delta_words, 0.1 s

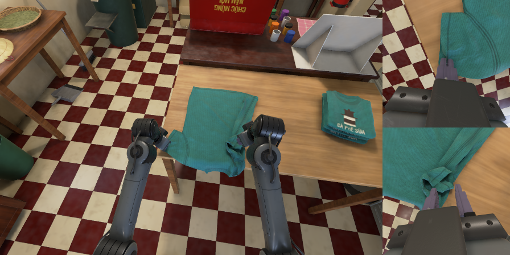R 211 632 343, -2 94 35, 90 -13 42, 36. L -116 707 354, 16 97 21, 80 0 -60, 2. Base. Head 8 58. Camera 1505, 0 85 53, 100 0 0

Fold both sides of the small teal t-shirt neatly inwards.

R right 2 down 4 near 1 tipnear 1 ccw 8 tipright 2 L right 0 close 2 E499500
